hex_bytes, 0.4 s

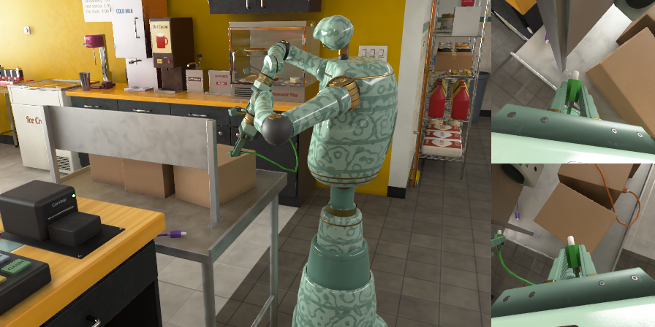R 9 378 1818, -50 86 -9, -17 1 99, 23. L -46 483 1542, -48 88 -3, -7 0 100, 23. Base. Camera 750, -1 33 95, 100 2 0

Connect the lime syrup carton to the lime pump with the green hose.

800800800800800800FDB800800800800800800FFF76A5A76E7
